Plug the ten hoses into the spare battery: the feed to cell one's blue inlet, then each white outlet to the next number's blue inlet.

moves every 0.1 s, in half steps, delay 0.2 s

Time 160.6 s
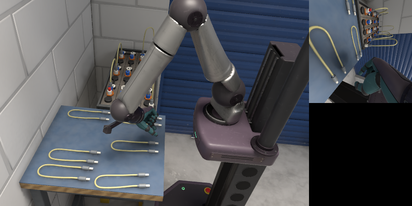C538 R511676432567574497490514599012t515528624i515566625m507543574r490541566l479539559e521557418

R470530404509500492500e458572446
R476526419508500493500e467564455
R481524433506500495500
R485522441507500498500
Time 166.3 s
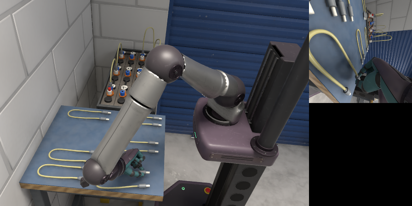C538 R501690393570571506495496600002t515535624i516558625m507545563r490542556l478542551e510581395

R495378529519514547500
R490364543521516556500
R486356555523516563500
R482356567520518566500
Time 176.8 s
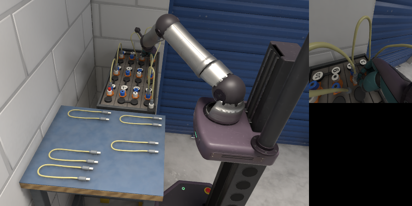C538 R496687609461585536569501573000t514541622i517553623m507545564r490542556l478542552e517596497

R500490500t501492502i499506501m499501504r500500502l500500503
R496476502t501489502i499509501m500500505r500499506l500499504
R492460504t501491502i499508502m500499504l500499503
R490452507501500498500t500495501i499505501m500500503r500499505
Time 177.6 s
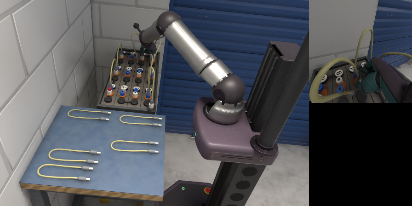C538 R493680610461585536568500573010t515529625i515564626m506545572r490541565l478540558e518593497

Rm500499501l501499501
hold
Rm500499501
Rt500506500i501494500
hold
R503498500t500506500i501494500
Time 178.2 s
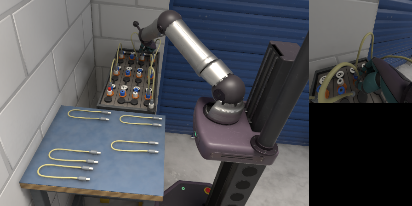C538 R493679610462585536568500573009t515530625i515564626m506544574r490540566l479539559e519592497

Rt500506500i501494500
Rt500505500i500494500
Rt500506500i501494500
Rt500506498i501493498
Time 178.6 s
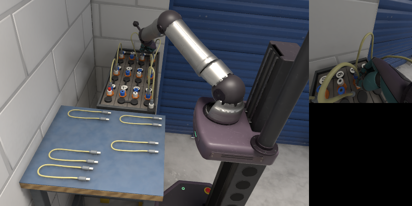C538 R493679610462585536568500573000t515537625i516557626m506543574r490540566l479539559e519592497

Rt501512496i502488496m500500498r500500498l500500499
Rt500513496m500500497r500500497l500500498
Rt500514496m500500497
Ri501491497m500500497r500500497l500501498
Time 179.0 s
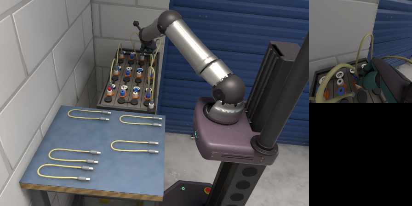C538 R493678610462585536568500573000t515536626i517553626m506543574r490540566l479539559e519592497

hold
hold
R500508497
R501516496
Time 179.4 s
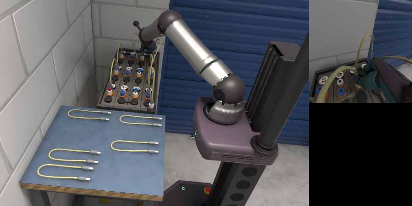C538 R493678610462585536568500573000t515536626i516552626m506544570r490540563l479540557e519592497

R501526496
R502538494
R502548494
R503556492
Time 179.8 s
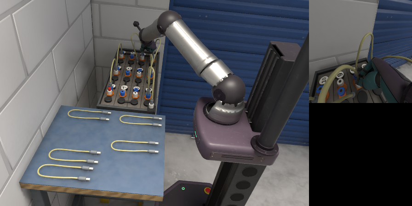C538 R493679610461585536568500573000t515536626i516552626m506543570r490540562l479540556e519592497

R502560494t501515496i502489497r500501499l500500499
R500558493t500516495m500500499
Rt499517495i502487496r500501499
Rt498518495i502485495m500500498r500500499l501500499
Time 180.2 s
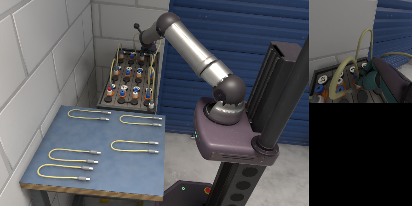C538 R494681610460584537568499573000t518536626i517553626m506543569r490541562l478540556e518594497

R499536494t498519494i502484494r500500498
R498518496t498520493i502483493m500501498l500501498
R498504499
R500494500t498521492i502480492m500501498r499501498
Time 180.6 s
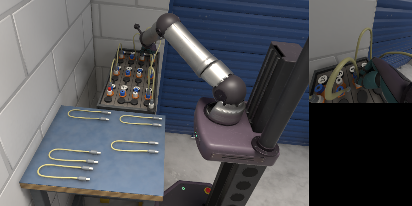C538 R494681610460584538568499573000t519538626i518554627m507544567r490541560l479540555e517595497

R501494498t499522492i503478492l500500499
R501494498t499523491i503477491m500500498
Rt500524490i504476490r500501499l500500499
hold
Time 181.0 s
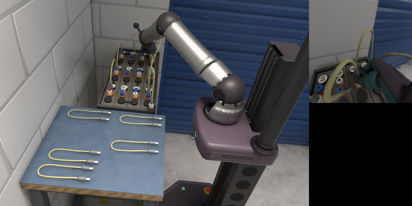C538 R494681610461585536568500573000t517538626i516555627m506545566r490542558l478541553e518593497

hold
Rt500525490i503476490m500500499r500500498l500501499
hold
hold
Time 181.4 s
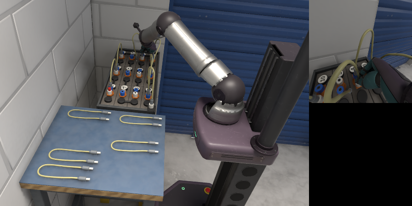C538 R494681610462585536568500573000t517538626i517554626m507545564r490543557l478541552e518593497

hold
hold
hold
hold
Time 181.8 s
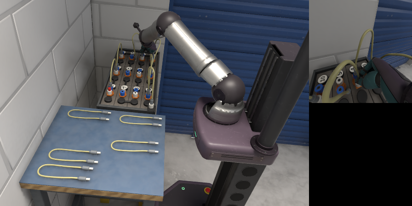C538 R494681610462585536568500573000t517538626i517554626m507545563r490543556l478542551e518593497

hold
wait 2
R504492488500504500500t500522491i503479491r500500501
R507488478498508499500t499510495i501491496m500499504r500500503l501498502e498484489
R504486465496514495500t498496498i499505498m500499509r500498508l501498506e487484478
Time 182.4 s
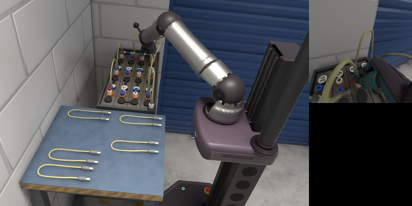C538 R494681610462585536568500573000t517538626i517554626m507545563r490543556l478542551e518593497

R497486458496520492500t498490499i499509499m500501508r500499506l501498507
R485492454498526489500t498487500i498508498m500500506r500499503
R470504460502530487500t499492501m500500502r500500502l501499503
R462518471508534486500t500498500i500502500m500500501r500500502l500500501
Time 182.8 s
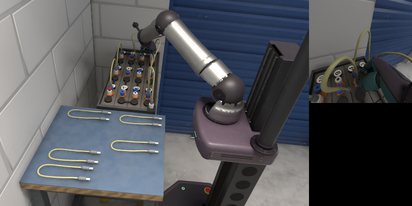C538 R494680608464586537571500570000t516538624i516559626m507543570r490541561l478540555e517591494

R457528480514536485500m500500501r500500502l500500501
R460530490517532488500
R464534498520528490500r500499501
R472532507520520493500
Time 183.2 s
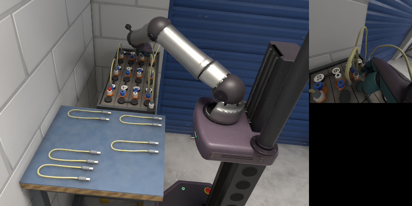C538 R489681602478587544582493556011t515529624i515565625m507544573r490541565l478539559e509598489

R480532510519514494500
R485526514518508496500
R488522513516504499500
R492516514513502500500
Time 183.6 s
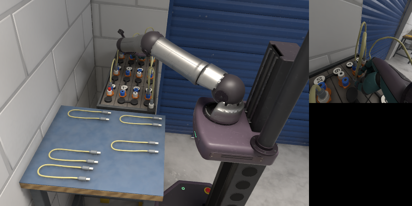C538 R485686603488583555588483544011t515529624i515565625m507544574r490540566l478539560e504613489

R493512512509500502500
R497508508
hold
hold
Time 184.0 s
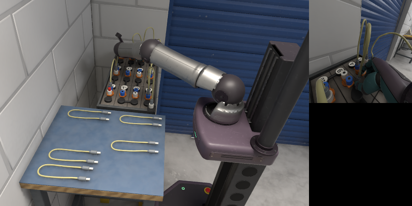C538 R483689606490579561589480541011t515529624i515565625m507544574r490540566l478539560e504621490

hold
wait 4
R503498500
hold
hold
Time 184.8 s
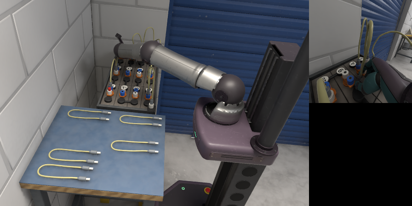C538 R482690606489578561589480541011t515529624i515565625m507544574r490540566l478539560e504622490

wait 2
R502498494503504500500t500504500i500496500
R502498491506510499500
Rt500504500i500496500
R500498493t500503500i500495500
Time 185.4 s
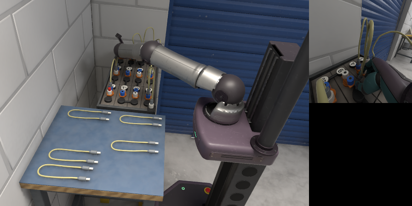C538 R483690607490578561589480541010t515529624i515564625m507544574r490540566l478539560e504622491

Rt500503500
Rt500503500
Rt501503499i501496499
Rt501507498i502492497m500500497r500500497l501500497
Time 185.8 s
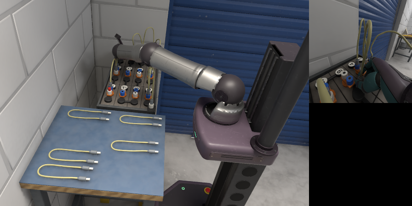C538 R483690606492577564591479537004t515533624i516560626m507544574r490540566l478539560e504624490

Rt501508498i502491497
Rt500509497i501491497m500500497r500500497
Rt501510497m500500497r500500497l501500497
Ri501491497m500500497
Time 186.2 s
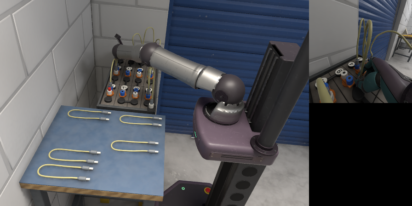C538 R483690606492577564591479537002t515534624i516558625m507544573r490540564l479539558e504624490

Rm500500497r500500497
R504496498t501514495i502486495m500500497r500501497l500500498
R504494498499500502500t502517494i503483494m500500497l500500498
R505488496t502517494i503483493m500500497r500501498l500501498
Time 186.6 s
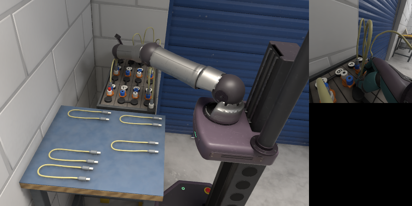C538 R483690606492577564591479537001t515535624i516558625m507544569r490540561l479539555e504624490

R504480495498500503500t502517494i503482493m500500497r500501498
R506474492496500505500t502518494m500500497l500501499
R506466489496502505500t502519493m500501498r499501499l500501499
R506462485495502504500r499501499
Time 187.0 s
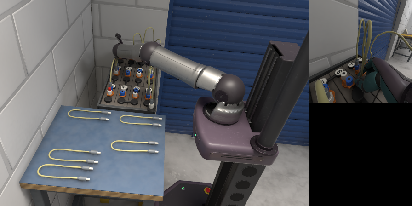C538 R483689606492577563591479537000t515535624i516557625m507544565r490541558l479540552e504622490

R507460480495502504500i504481492l500501499
R507460470492504504500t503520493i504480492r500501499
R508460456491506506500t503520492i503480491
R507460440488508506500t503515494i499486493
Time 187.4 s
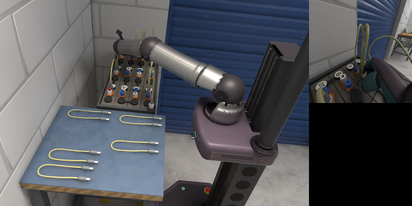C538 R484684604491579561591482537001t515536624i517558625m507545563r490542556l478541551e503616488

R508464423485508506500t503516493i496486493r500501500
R508472420484508505500t502493505i493507504m499498511r500498510l501497509
R506482439t506494505i498506504
Rt507497504i499503503
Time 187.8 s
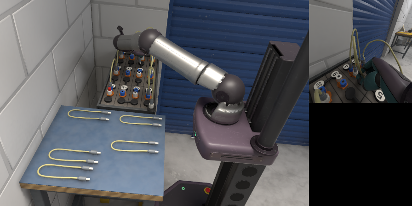C538 R485679596490581557593487534000t509547620i518547622m507545563r490543556l478542551e502606483

Rt506502501i500498500
Rt503506500i501494499
Ri501496499
Rt503513495i502486495m500500499r500500499l500501498
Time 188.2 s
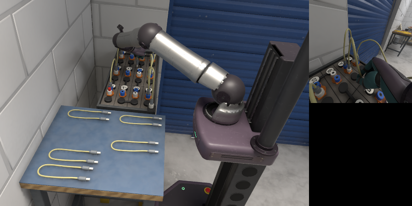C538 R485677589490584553594490533000t513541625i516553626m506543574r490541565l479539560e501599479

Rt503524490i504475489m500500497r500500497l501500497
Rt504529487i506471485l501500497
Rm500500497r500500497l501500497
Rm501500497r500500497
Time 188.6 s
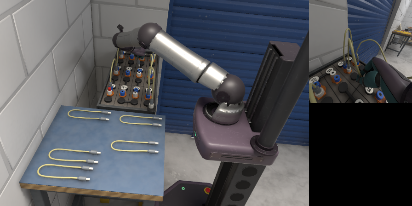C538 R485677589491584553594490533000t514542625i517551626m506543573r490541564l479539558e501599479

Rm501500497l500500498
Rm500500497r500500497l500500498
R499500502m500500497l500501498
R492504511m500500497r500501497l500501498
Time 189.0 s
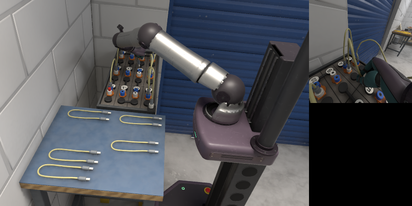C538 R485677589491584553594490533000t513543625i517551626m507543568r490540560l479539555e501599479

R486510519m500500497l500501498
R481518526m500501498
R479522524m500501498r500501499l500501499
R483526522m500501499
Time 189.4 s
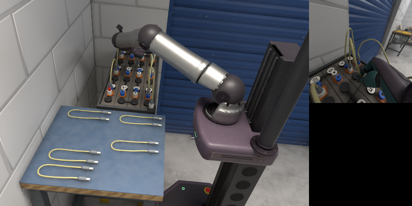C538 R484678591491584553594490533000t513543625i517551626m507543564r490541557l479540552e501601481

R488528516m500501499r499501499l500501499
R492528511r499501499
R495524506
hold
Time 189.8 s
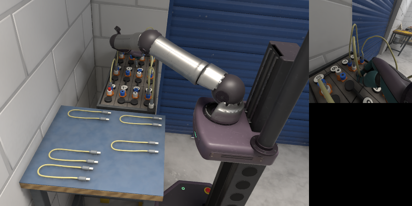C538 R481681594491584553594490533000t513543625i517551626m507545563r490542557l478541551e502608485

hold
hold
hold
Ri505473486
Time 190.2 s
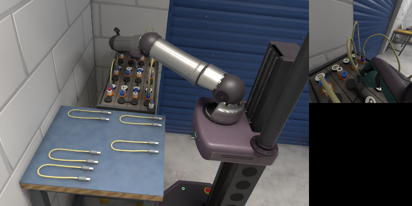C538 R480683595490584553594490533000t512543625i517551625m506545563r490543556l478542551e502611486

hold
R501498498
hold
hold
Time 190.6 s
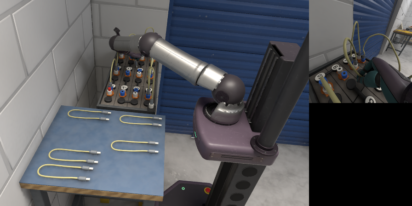C538 R480684595490584553594490533000t512543625i517551625m506545563r490543556l478542551e502611486

hold
hold
hold
Rt506527489i505474487
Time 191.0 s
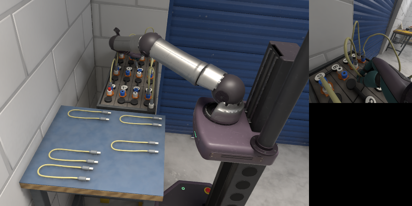C538 R480684595491584553594490533000t512543625i517551625m506545563r490543556l478542551e503612487

Rt504515494i502485493m500499503r500499502l500499501
Rt503496499i499503499m500498507r500499504l501498506
Rt502486499i497514500m500499507r500499506l501498505
Rt502485500i495516500m500500506r500499504l501499507
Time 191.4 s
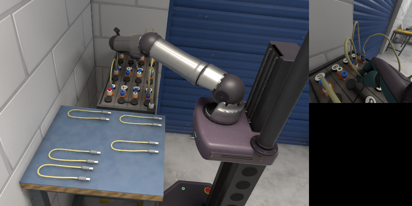C538 R480684595491584553594490533000t513543625i521550625m507544564r490542557l478541551e502611486

Ri497511500m500500506r500500502
Rm500499503r500500502l500500502
Rt500499500m500500502r500500502l500500501
Rr500500502
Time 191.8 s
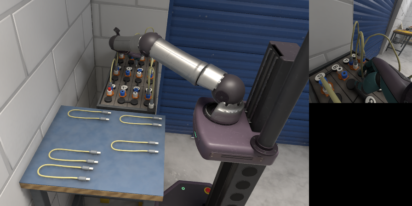C538 R480684595491584553594490533011t515529625i515565625m507543573r490541562l479539559e502611486

Rr500500502
R504500495
R509508492r500499501
R512516484r500499501
R516520479
R515520476
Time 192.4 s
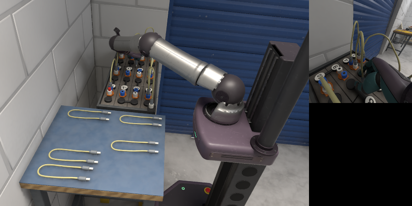C538 R480684595491584553594490533011t515528624i515566625m507543574r490541565l478539560e502611486

R517516478
R514514481
R511508486
hold
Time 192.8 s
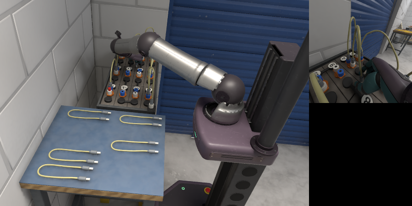C538 R482687592491584553594490533011t515528624i515566625m507543574r490540566l478539560e501610484

R504500495
hold
hold
hold
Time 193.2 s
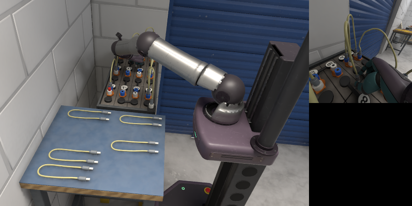C538 R483689590491584553594490533011t515528624i515566625m507543574r490540566l478539560e500609482

hold
hold
hold
hold
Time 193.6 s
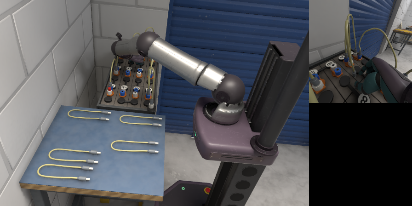C538 R483689590491584553594490533011t515528624i515566625m507543574r490540566l478539560e500609482

hold
hold
hold
hold
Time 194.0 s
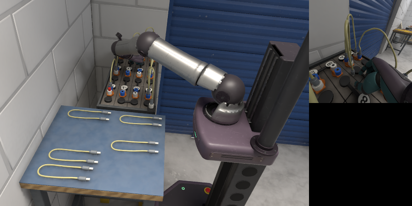C538 R483689590491584553594490533011t515528624i515566625m507543574r490540566l478539560e500609482

hold
hold
R504494498498498499500t500501500i500501500
R505490496494496498500t500506498i501495499m500500499r500500499
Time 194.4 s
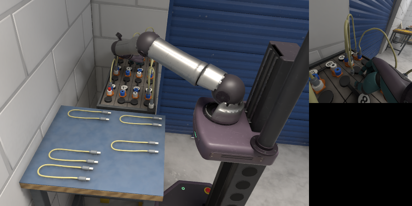C538 R483689590491584553594490533011t515528624i515566625m507543574r490540566l478539560e500609482

R510486500489490494500t500501500i500501500m499500500r500501500
R512488504486488492500t501508498i501493498m500500499r500500499l501500499
R514494511482484487500t501515496i502487496m500500497r500500497l501500497
R515500516479482484500t502520493i503481494r500500497
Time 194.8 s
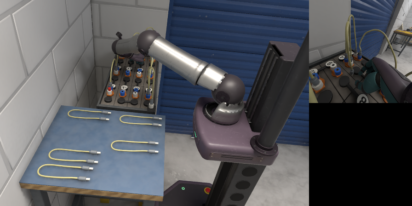C538 R484688590491586550593490536008t515531624i516564625m506543574r490540566l478539559e501608482

R513502522479480484500t499491502i499506502m500500502r500500501l500500501
R512506524479482484500m500500502l500500502
R508506529482482487500m500500502
R509506532484482488500t500495501i499504501m500500501r500500501l500500501
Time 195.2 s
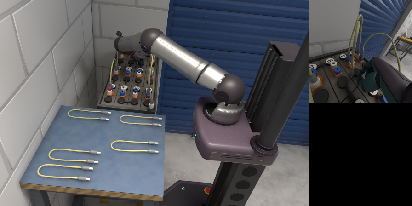C538 R486688593493591540588487545000t516538622i517557623m506543573r490540564l479539558e503607486

R503506532486482489500
R499504532489482492500
R493502525492484494500
R494502518494488495500
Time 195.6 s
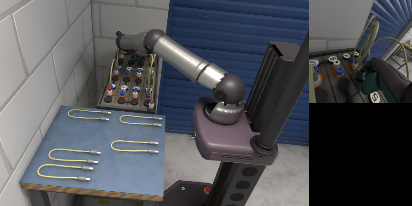C538 R487689597496595532583485553010t515529624i515564625m507543574r490540566l478539559e507610492

R496500512497492498500
hold
hold
R501498498
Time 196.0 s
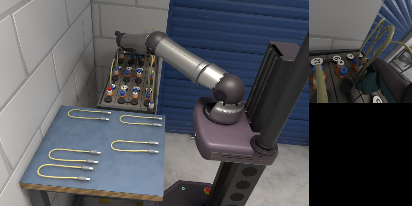C538 R486690600497596528578485560010t515529624i515564625m507543574r490540566l478539560e509613495

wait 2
R501496498502498501500t500505500i500496500
R501494498503498502500
Rt500505500i501496500
R502496497t500504500i501495500
Rt500502499i500498499
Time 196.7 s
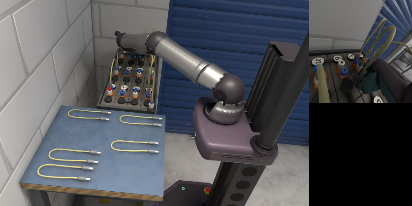C538 R485690600497596528578485561007t515531624i515563625m507543574r490540566l478539560e509613495

Rt501507497i501492497m500500498r500500499l501500499
Rt501513495i502488495m500500497r500500497l501500497
Rt501515495i502486495m500500497
Rm500500497r500500497l501500497
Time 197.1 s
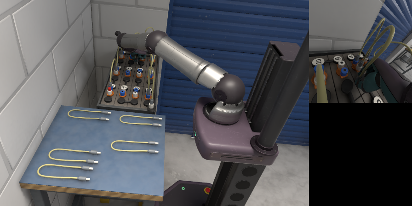C538 R485690600496596529578485561003t515533624i516560625m507543574r490540566l479539559e509613495

Rm500500497r500500497l501500497
Rt502514496m500500497
Rm500500497r500500497l500500498
R502496497t502516495i502485495m500500497r500501497l500500498
